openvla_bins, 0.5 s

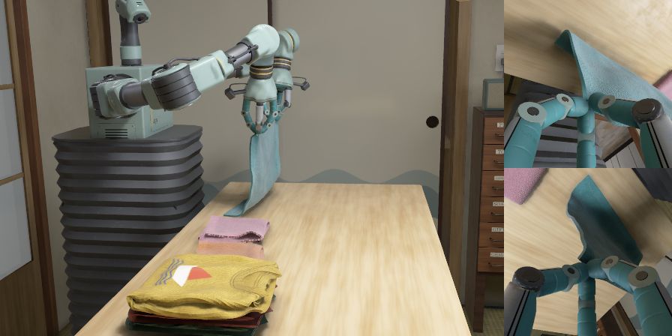R 19 -104 1629, -3 89 46, 3 -46 89, 0, tips 0 -7 142, 8 2 143, -8 3 143. L 70 -160 1900, -14 99 -3, 74 8 -66, 2, tips 0 9 145, 4 -7 142, -7 -7 143. Base. Camera 1290, -3 -98 -20

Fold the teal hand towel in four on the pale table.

157 148 127 129 127 132 19 128 128 128 128 128 128 128 128 128 157 147 126 129 127 132 19 128 128 128 128 128 128 128 128 128 128 128 128
